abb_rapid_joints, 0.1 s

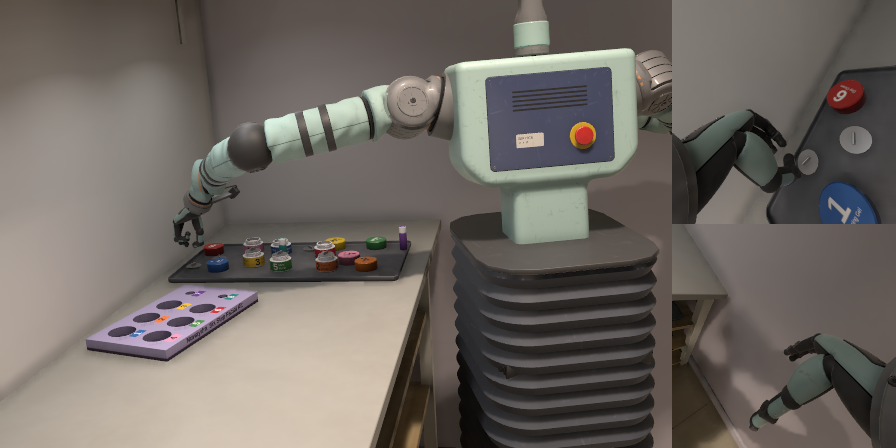R joints 53 52 -48 144 88 -135 132, 378 -136 163, -1 0 -100, 100 0 -1, 81, tips 13 -10 103, 18 89 104, 3 90 105. L joints -15 81 3 78 70 -51 66, 344 722 51, 0 0 -100, -59 -80 0, 6, tips 15 -26 90, 15 -53 92, 6 -36 63. Torso joints 253. Base. Camera -1452 465 544, 97 -5 -25, -7 -99 -8
T_ROB_R: MoveAbsJ [53.1,51.6,-48.3,143.5,88.1,-134.9,132.2], vmax, fine, tool0;
T_ROB_R: g_MoveTo 80.6;
T_ROB_R: Set_thumb [12.7,-10.4,103.3];
T_ROB_R: Set_index [17.8,89.0,104.3];
T_ROB_R: Set_middle [3.4,89.6,105.3];
T_ROB_L: MoveAbsJ [-15.1,81.0,3.4,77.5,69.6,-51.0,65.7], vmax, fine, tool0;
T_ROB_L: g_MoveTo 5.7;
T_ROB_L: Set_thumb [14.7,-26.1,90.2];
T_ROB_L: Set_index [14.7,-52.9,91.9];
T_ROB_L: Set_middle [5.6,-36.1,62.7];
Set_torso [253.4];
Set_base [0.0,0.0,0.0];

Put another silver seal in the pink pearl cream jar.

T_ROB_R: Set_thumb [12.6,-10.3,103.3];
T_ROB_L: MoveAbsJ [-14.9,80.8,3.3,77.4,69.3,-50.9,65.7], vmax, fine, tool0;
T_ROB_L: g_MoveTo 5.9;
T_ROB_L: Set_thumb [14.8,-26.1,90.3];
T_ROB_L: Set_index [14.7,-52.5,91.5];
T_ROB_L: Set_middle [5.5,-36.1,62.9];
Set_base [0.1,0.1,0.0];
